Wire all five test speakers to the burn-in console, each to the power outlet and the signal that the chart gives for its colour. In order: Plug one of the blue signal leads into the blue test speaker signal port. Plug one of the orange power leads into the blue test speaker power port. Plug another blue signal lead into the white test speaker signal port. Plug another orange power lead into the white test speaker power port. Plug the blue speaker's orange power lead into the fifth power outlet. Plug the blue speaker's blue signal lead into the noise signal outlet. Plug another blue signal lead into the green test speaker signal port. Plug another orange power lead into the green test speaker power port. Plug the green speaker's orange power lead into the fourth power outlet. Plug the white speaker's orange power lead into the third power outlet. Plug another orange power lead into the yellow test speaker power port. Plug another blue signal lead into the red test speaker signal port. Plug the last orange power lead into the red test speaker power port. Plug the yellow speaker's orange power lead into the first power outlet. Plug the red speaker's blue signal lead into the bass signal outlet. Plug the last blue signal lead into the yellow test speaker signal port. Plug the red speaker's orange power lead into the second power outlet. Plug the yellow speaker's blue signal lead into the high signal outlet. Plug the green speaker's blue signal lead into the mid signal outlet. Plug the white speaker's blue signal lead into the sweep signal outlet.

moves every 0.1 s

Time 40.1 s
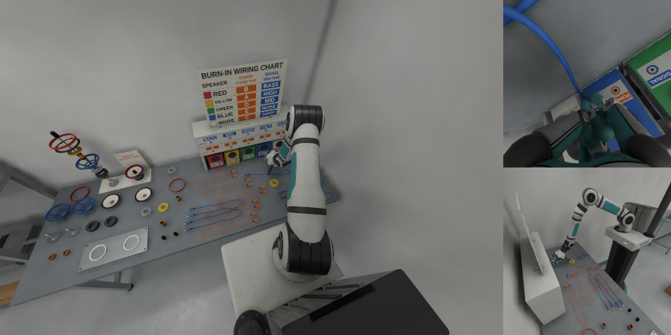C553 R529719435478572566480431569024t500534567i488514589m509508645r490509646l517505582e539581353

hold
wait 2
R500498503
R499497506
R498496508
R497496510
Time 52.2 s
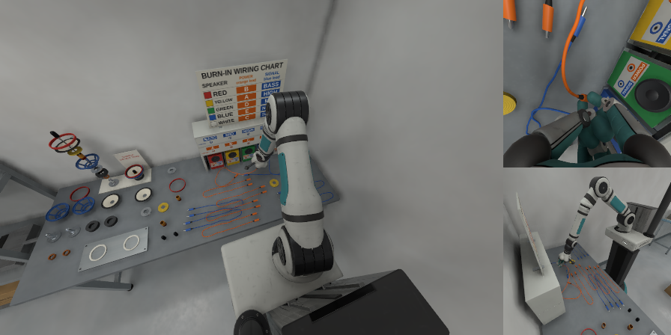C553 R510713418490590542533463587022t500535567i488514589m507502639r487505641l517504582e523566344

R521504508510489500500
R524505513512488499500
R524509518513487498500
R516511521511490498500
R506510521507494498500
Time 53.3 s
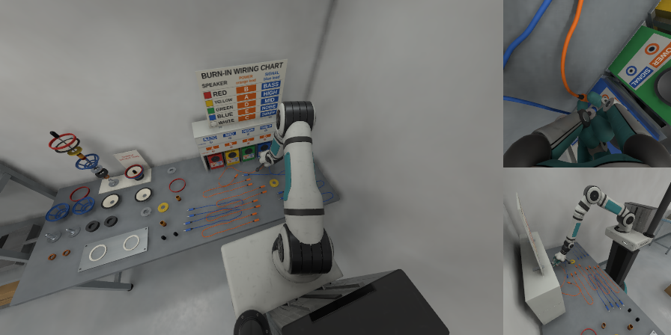C553 R519719431482580557513444582021t500533565i488514589m507502639r486505641l517504582e531577351

R500498501501497500500
R499497503501494500500
R498497504500491499500
R498497504500490499500
R498496505501489499500
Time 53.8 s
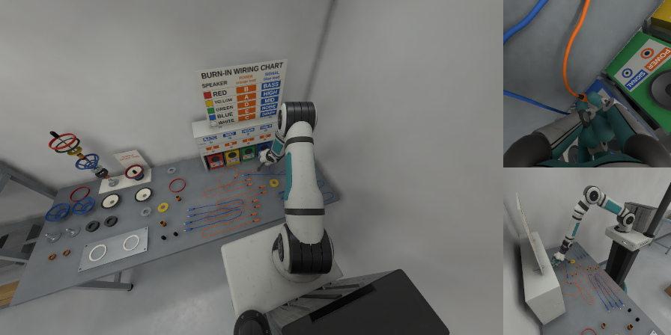C553 R518718433477580555503444583021t500534566i488514589m507502639r487505641l517504582e533577351

R498496505501490499500
R498497505500494499500
R498498505
R498499504500499500500
R498498504
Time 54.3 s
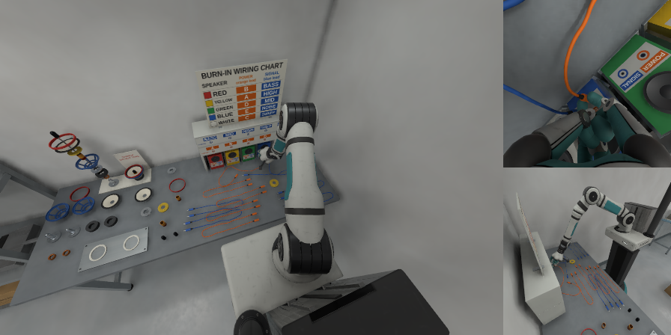C553 R517717436472580553494443582021t500533565i488514589m507502639r486505641l517504582e534579352

R499497504
R499497504
R499497503
hold
hold
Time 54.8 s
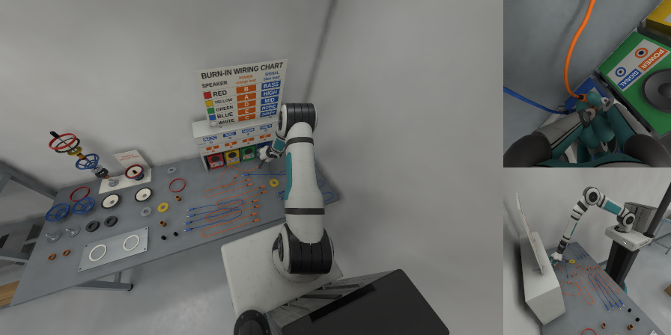C553 R516717438472580553494444582021t500534566i488514589m507501638r486503640l517504582e533579352

hold
R500498503
R500498504
R500498505
R500498505
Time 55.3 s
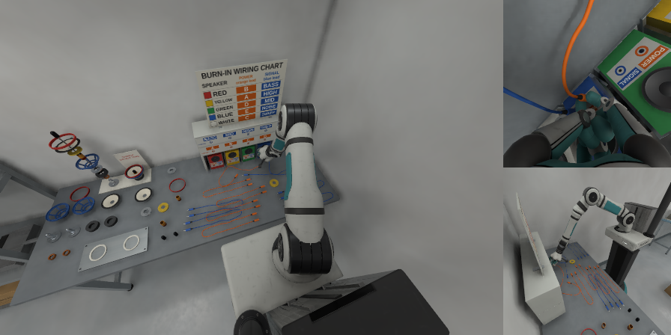C553 R516717439472580553494444582021t500534566i488514589m507499637r486501639l517504582e533579353

R500498504
hold
R501499499
R501499497
R501499497
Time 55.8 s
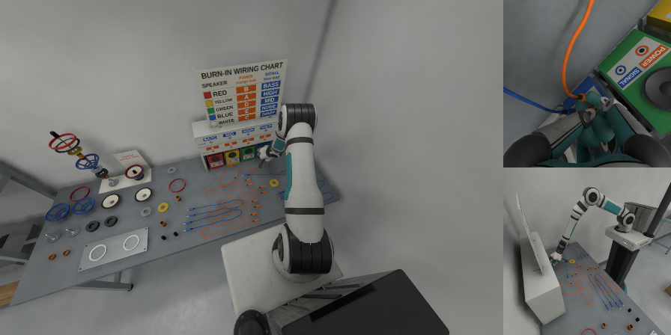C553 R516717438472580553494444582021t500534566i488514589m508499637r486502640l517504582e533579352

R501499498
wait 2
Rt500498529m505509503r497508500
Rm504510503r499509500
Rm503510503r500510500
Rt500497529m505512505r497511503
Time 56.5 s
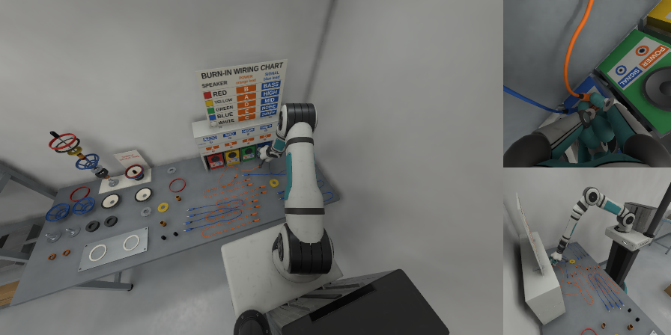C553 R516717438472580553494443582026t500534566i488514589m510506639r486510639l517504582e534579352

Rt500497529m507515507r497505503
Rm508516508r495503504
Rt500496529m508516507r495500504
Rt500496529m509516507
Rm509516507r500498500
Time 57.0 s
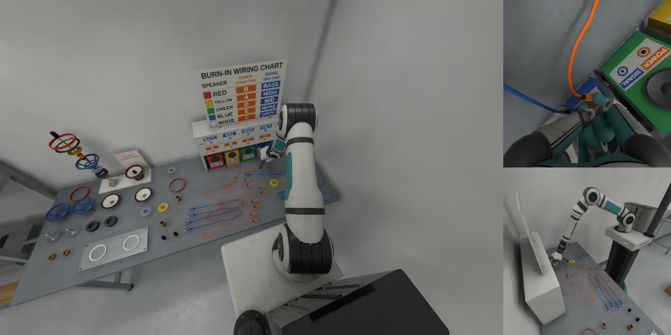C553 R517717438472580553493443582034t500533565i488514589m513511642r480514645l517504582e534579353

Rm509516507r502498498
Rt500498530m509517507
hold
R498498502m508516505
R499499499502499501500m507515504r501500500
R500500496504498501500m506514503
R501501492506497500500
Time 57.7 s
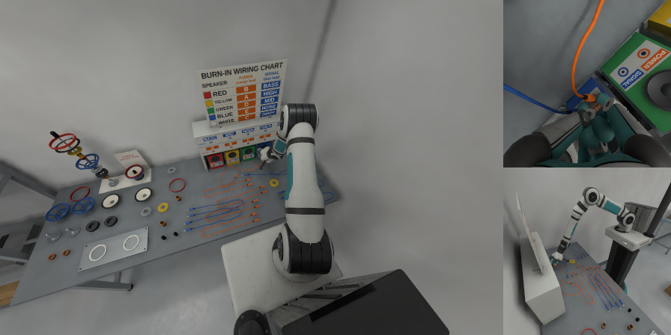C553 R517717437471578555493441580037t500535567i488514589m517517645r483512642l517504582e535579353

R503502489507496499500t500496529m503508501
R505503487508497498500m499499499
R505503487508498497500m495492499r503501502
R504503491506498498500t500498530m494493500r505501503
R502503495503499499500m494494500r506501502
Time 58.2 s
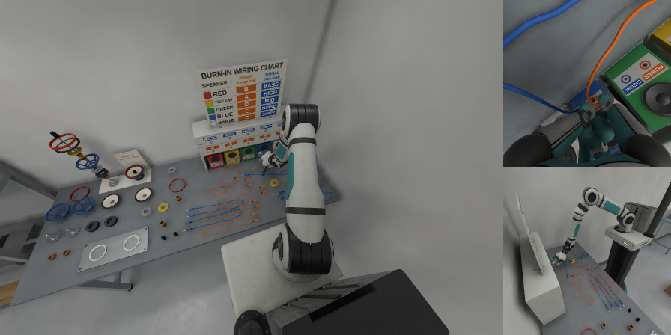C553 R519719432470572563487431572036t500534566i488514589m516519646r485514644l517504582e536580353

Rm495496500r504501502
Rt500497529
R500499499
Rm497498500
Rt500496529m498499500
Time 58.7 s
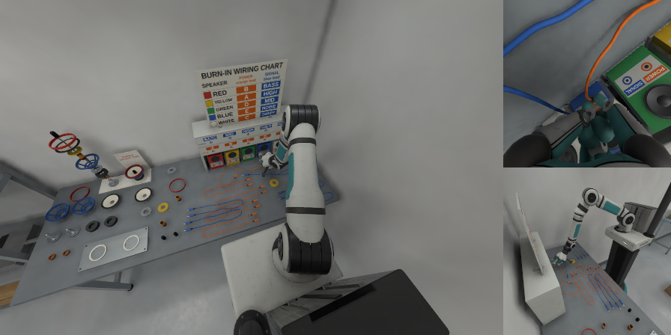C553 R519720431470571564486431571032t500535566i488514589m512515646r489515646l517504582e536581353

R501500501m499500500
R501500503500500499500t500497530
R501500503t500498530
Rm500503501
Rm499506502
